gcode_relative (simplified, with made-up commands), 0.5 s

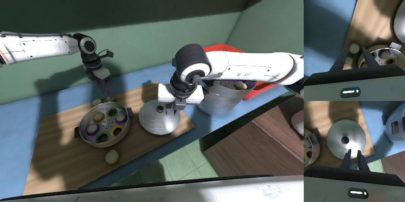R 386 -108 124, 20 -3 -98, -13 -99 0, 24. L 561 214 81, 0 0 -100, -64 -77 0, 62. Base. Head -4 50. Camera 147 -5 490, 64 -4 -77, -7 -100 0

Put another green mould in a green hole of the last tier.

T2 G91 G1 X0.0 Y0.1 Z-37.5 A0.0 B0.0 C0.0 S52.5
